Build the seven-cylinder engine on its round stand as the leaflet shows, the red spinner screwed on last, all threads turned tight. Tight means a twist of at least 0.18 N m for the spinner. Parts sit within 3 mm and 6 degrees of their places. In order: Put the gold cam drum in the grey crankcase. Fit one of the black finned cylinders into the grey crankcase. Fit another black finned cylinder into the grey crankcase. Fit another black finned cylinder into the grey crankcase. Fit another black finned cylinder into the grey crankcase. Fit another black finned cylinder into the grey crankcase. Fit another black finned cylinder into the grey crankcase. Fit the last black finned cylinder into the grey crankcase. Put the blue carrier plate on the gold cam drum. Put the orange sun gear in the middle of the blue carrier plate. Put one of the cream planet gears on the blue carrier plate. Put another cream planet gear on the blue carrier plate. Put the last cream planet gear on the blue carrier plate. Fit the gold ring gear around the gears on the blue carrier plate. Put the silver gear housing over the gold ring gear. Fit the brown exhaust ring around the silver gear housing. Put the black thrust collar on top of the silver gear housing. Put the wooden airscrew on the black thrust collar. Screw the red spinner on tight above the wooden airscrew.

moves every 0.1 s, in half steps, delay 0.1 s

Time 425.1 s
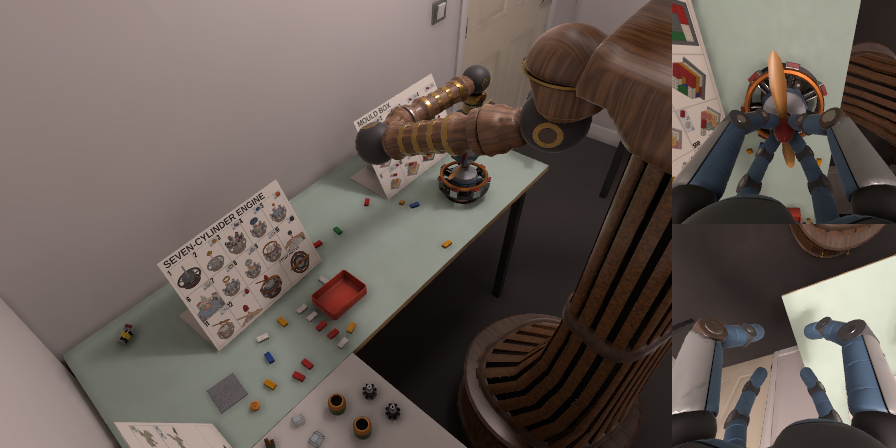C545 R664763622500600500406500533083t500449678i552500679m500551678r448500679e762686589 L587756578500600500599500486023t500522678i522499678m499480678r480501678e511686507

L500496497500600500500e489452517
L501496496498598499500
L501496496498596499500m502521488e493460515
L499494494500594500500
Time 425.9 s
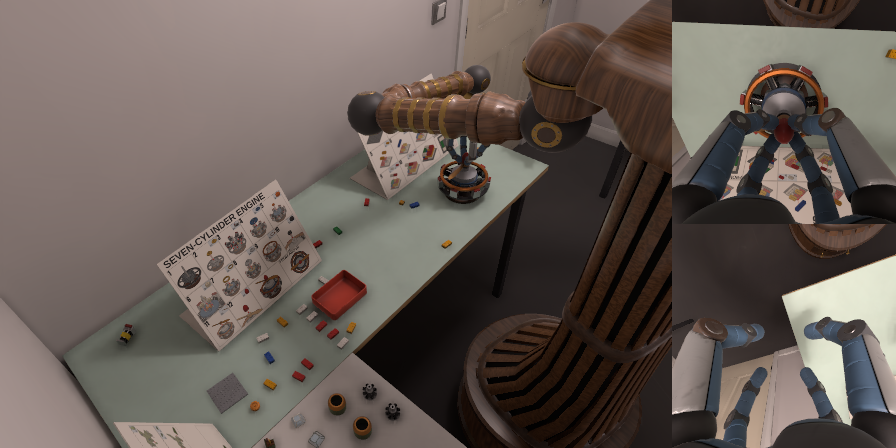C545 R664763622500600500406500533083t500449678i552500679m500551678r448500679e762686589 L587756578500600501494501400022t500521677i521498678m498480678r480501678e507668514

L498494496498596499500e502466514
L498496496500596500500
L499494494502596501500e503462515
L499494494499596502500i480504488m503522487r520497488
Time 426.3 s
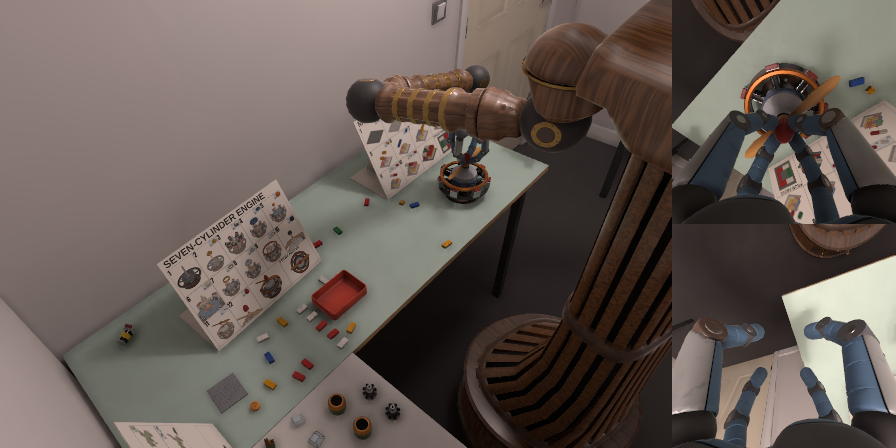C545 R664763622500600500406500533083t500449678i552500679m500551678r448500679e762686589 L587756578501600501428501431022t500521677i521498678m498479679r479501678e507660516

L498494496499596502500
L498494496500594500500e504472511
L497494495500594500500
L497494495500596500500e507470513
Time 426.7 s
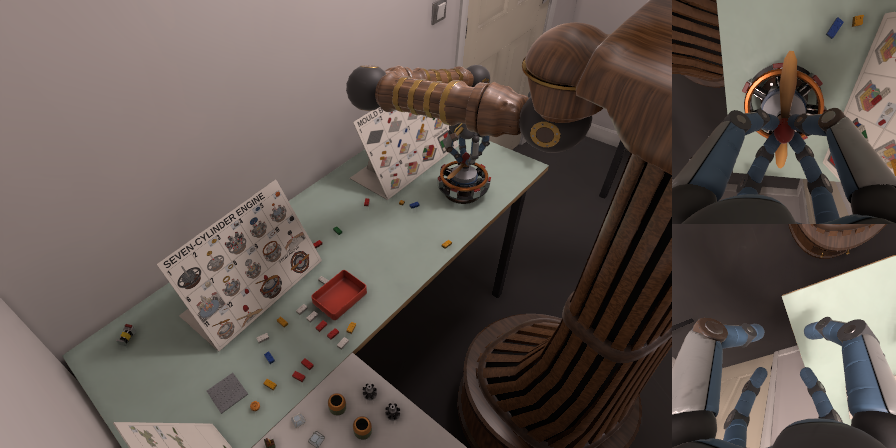C545 R664763622500600500406500533083t500449678i552500679m500551678r448500679e762686589 L588756578501600500400501506022t500521677i521498678m498480678r479501678e507652519

L498494496502596501500
L498494496502596501500
L498494496500596500500i481504489m504521487r520496488e509476512
L498494496500596500500
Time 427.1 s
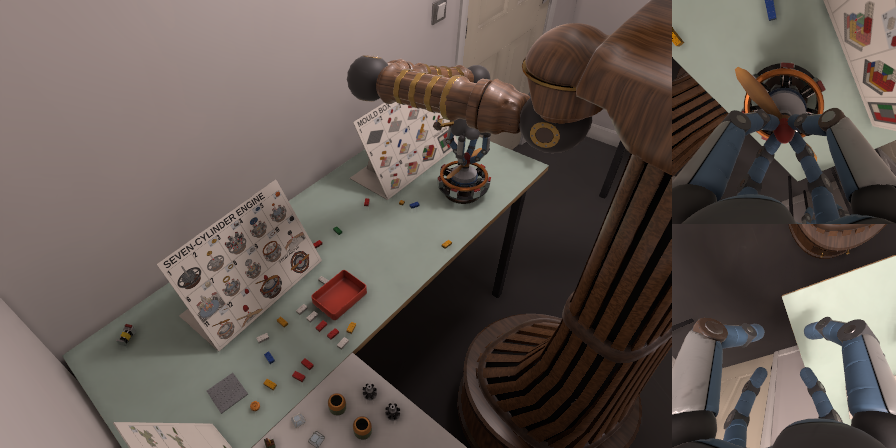C545 R664763622500600500406500533083t500449678i552500679m500551678r448500679e762686589 L588756578501600500424500565022t500521678i521498678m497480678r479502678e508648520

L498494496502596501500
L498494496502596501500e509474512
Re495500503 L497494498500596500500m507521488r520493488
L500494497500596500500i483507490r519492489
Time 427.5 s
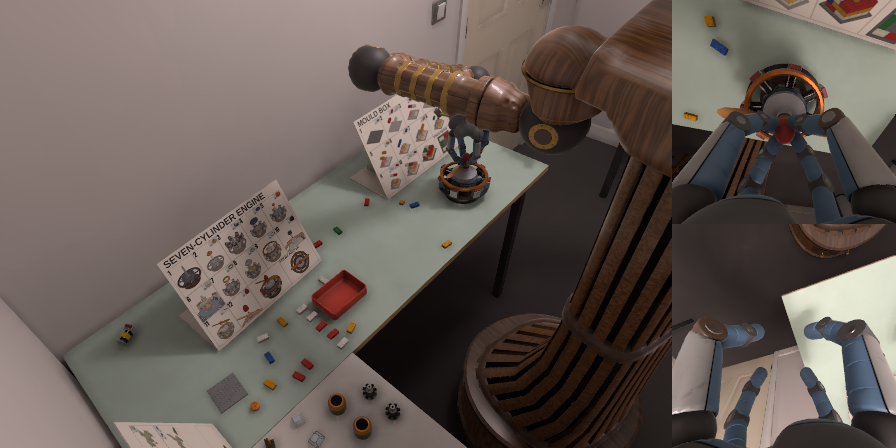C545 R664763622500600500406500533083t500449678i552500679m500551678r448500679e762687589 L587756578500600501486500599022t500521678i520496677m495480678r479504678e509642522

L500494497502588501500
L498492496502572501500t499487493i484510491m511520488r520490488
L500494497500548500500t499487493i484511491m513520489r520488489
L501494496499522502500t499487493i485512491r520486489
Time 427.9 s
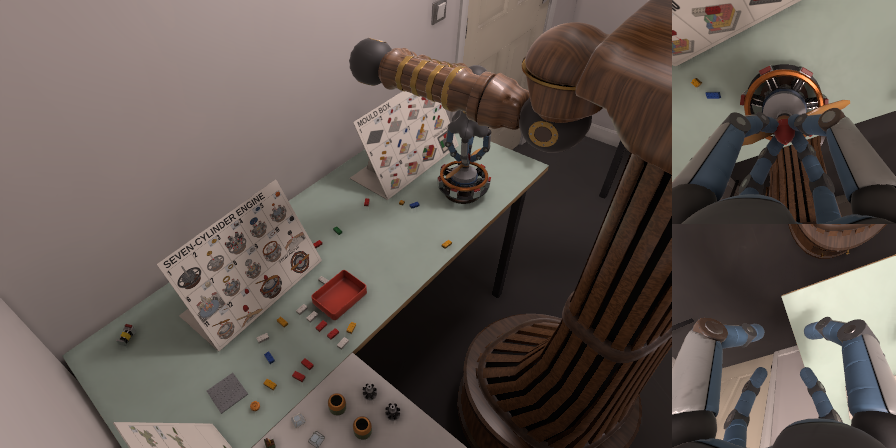C545 R663763622500600500406500533083t500449678i552500679m500551678r448500679e762686589 L587756578501600501543499590021t500521678i519494677m493481678r479505678e510639524

Lt499487493i485514491m515520489
Lt499487493m516520488r519485489
Lt499487493i484512491m513520488r519487489
Lt500494496i493504496m504509495r509493495
Lt500501500i500500499m499500500r500501500
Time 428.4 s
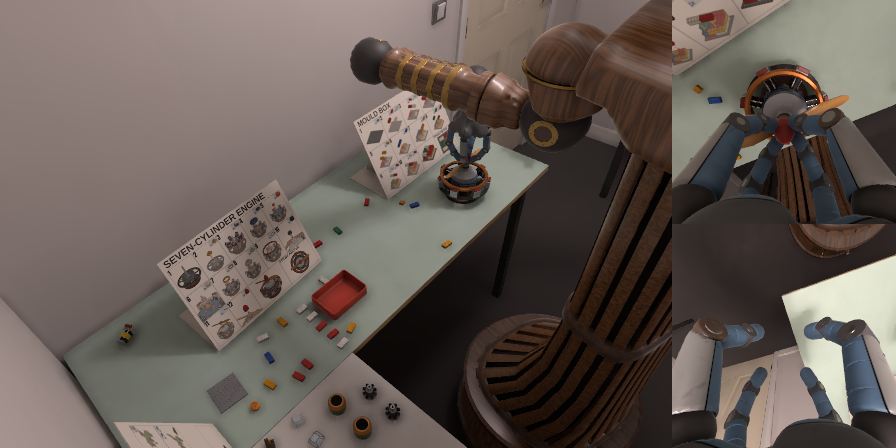C545 R664763622500600500406500533083t500449678i552500679m500551678r448500679e762686589 L587756578500600500547500588022t500522678i519494677m493481678r479505678e511639524

Li501500500m500499500r499500500
Lt500501500i501501500m501498500r498499500
Lt500501500i501501500m501498500r498499500
Lt500502499i502501499m501497499r497499499
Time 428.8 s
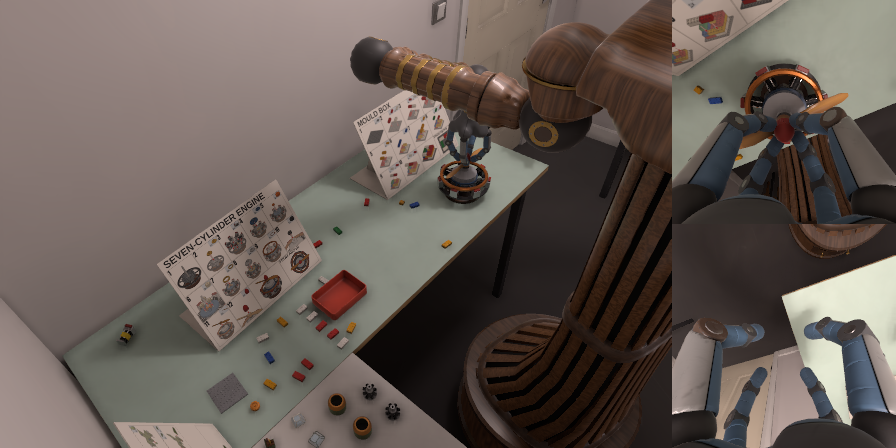C545 R664763622500600500406500533083t500449678i552500679m500551678r448500679e762686589 L587755578500600500548500588027t500525678i522494678m493478678r477506678e511638524

Lt500502499i502501499r497499500
Li502501499m500498500r498499500
Lt500501500
Lt500500501i502502501m503497501r498498501
Lt500500501i502503502m505497501r498497501
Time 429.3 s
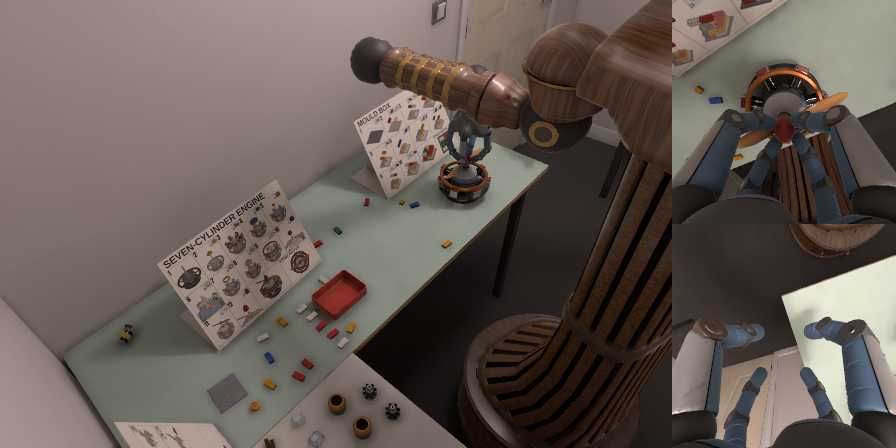C545 R664763622500600500406500533083t500449678i552500679m500551678r448500679e762686589 L587755578500600500548500588031t500527677i524495677m493476678r475505678e511638524

Li503504502m505497501r498496501
Lt500501500m504498500
Li501502500r499498500
hold
L500488497t500506500i506501500m501494500r494499500
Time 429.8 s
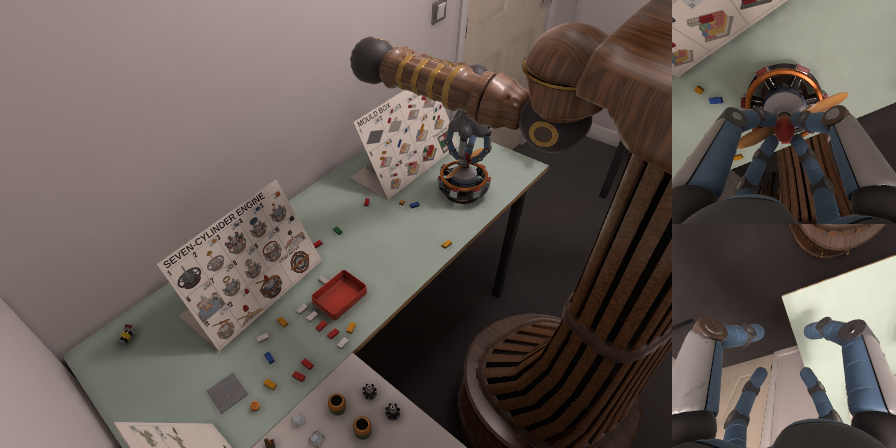C545 R664763622500600500406500533083t500449678i552500679m500551678r448500679e762686589 L587755578500600500548500588035t500527678i527499679m499473679r473501679e511638524

L500470497t500512500i512501500m501488500r488500500
L497452495t500516500i517501500m501484500r483500500e495466493
L496436489501496498500r487500500
L486432466500488500500
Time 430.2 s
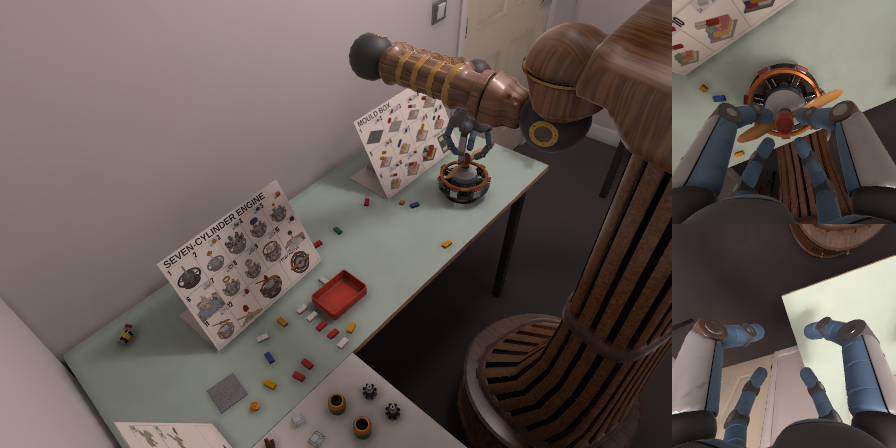C545 R664763622500600500406500533083t500449678i552500679m500551678r448500679e762686589 L587749578500600500548500588056t500538678i537500678m500463678r463500679e510634523

L471438434500480500500
L456450407498470499500e452452425
L450460392498464499500
L451468391498462499500
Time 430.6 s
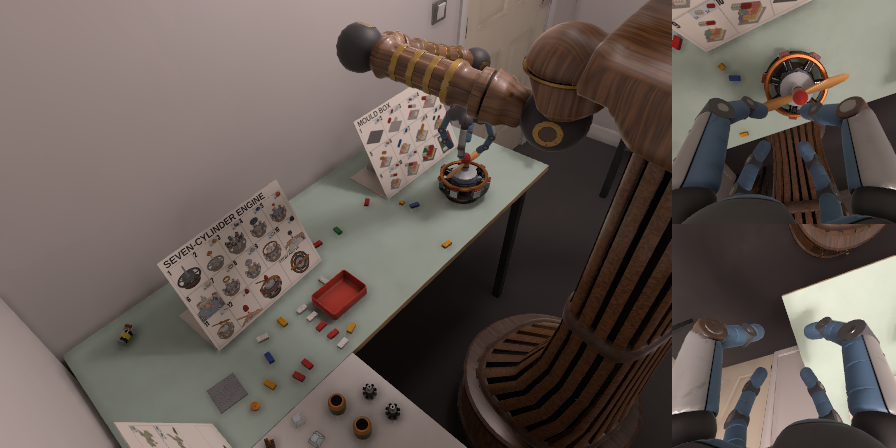C545 R664763622500600500406500533083t500449678i552500679m500551678r448500679e762686589 L581736565500600501534499594069t500545678i545500679m500456678r455500679e502623511

L455474399497464500500
L459482409497468500500e466476420
L463490420497474500500e473480428
L471502434497482500500e477492439
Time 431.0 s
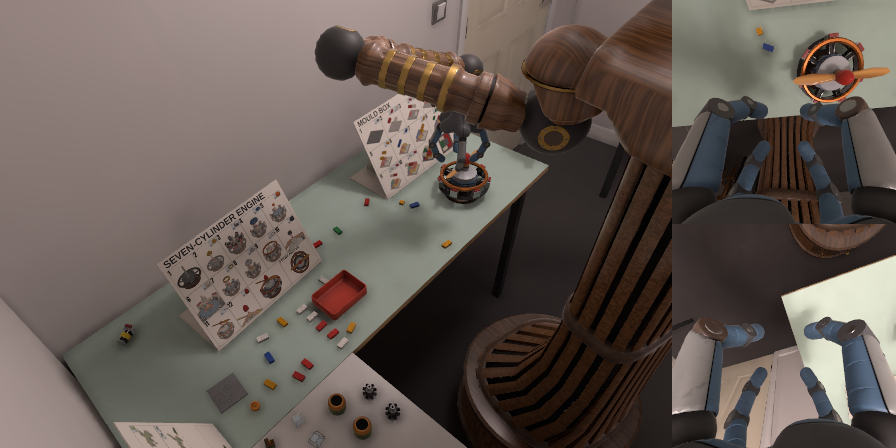C545 R664762622500600500406500533083t500449678i552500679m500551678r448500679e762686589 L571730544500600501508499600069t500545678i545500679m500456679r455500679e492617491

L478512447498488499500e484504452
L486516466498492499500
L494514482499496502500
L498512493499498502500
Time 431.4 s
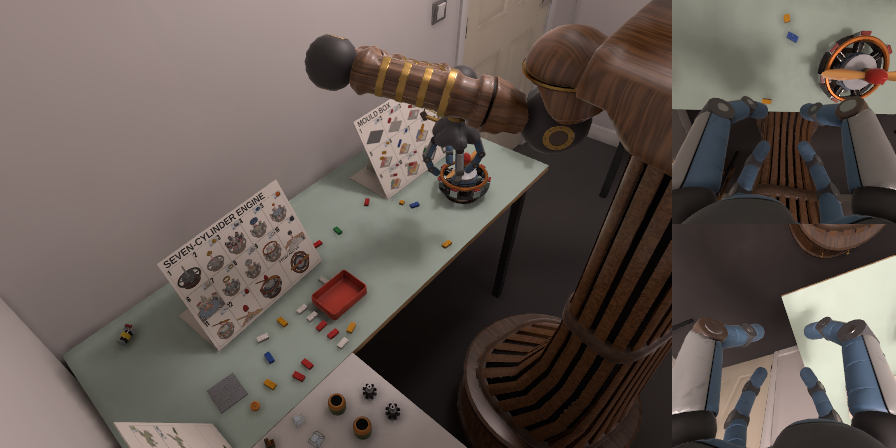C545 R664762622500600500406500533083t500449678i552500679m500551678r448500679e762686589 L566732532501600501497499600069t500545678i545500679m500456679r455500679e488616479

hold
L500502497
hold
hold
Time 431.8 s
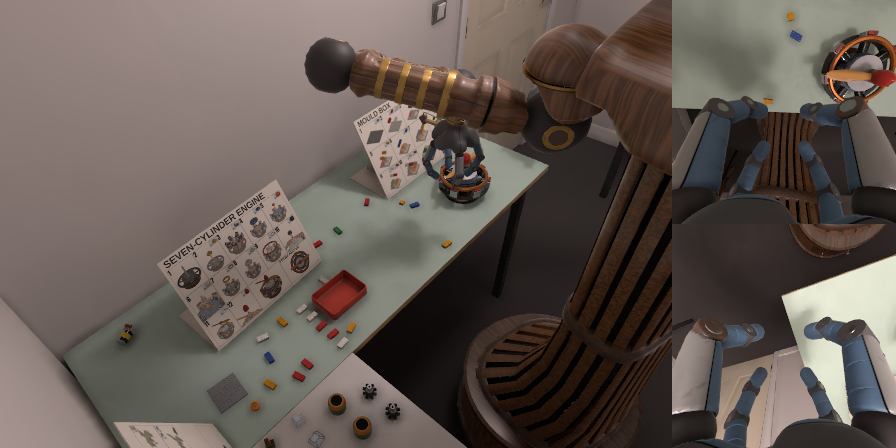C545 R664763622500600500406500533083t500449678i552500679m500551678r448500679e762686589 L566734532500600500496500600069t500545678i545500679m500456679r455500679e488618480

hold
L500500497
hold
hold
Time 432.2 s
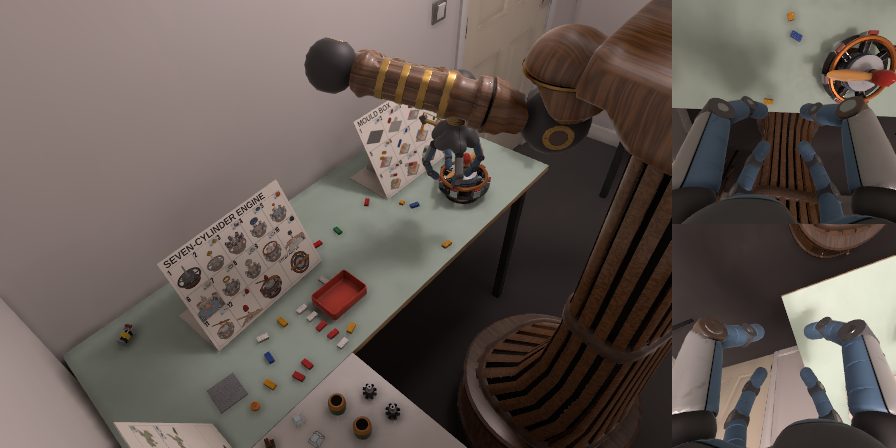C545 R664763622500600500406500533083t500449678i552500679m500551678r448500679e762686589 L566734532500600500496500600069t500545678i545500679m500456679r455500679e488618480

hold
hold
hold
hold
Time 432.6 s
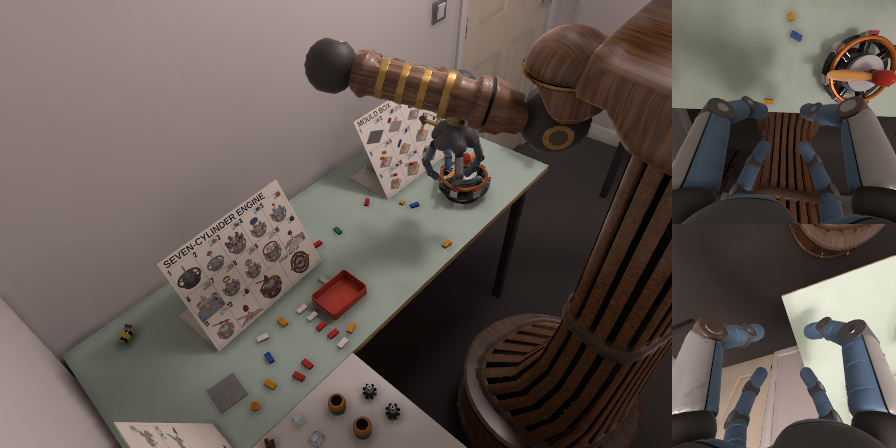C545 R664763622500600500406500533083t500449678i552500679m500551678r448500679e762686589 L566734532500600500496500600069t500545678i545500679m500456679r455500679e488618480

done
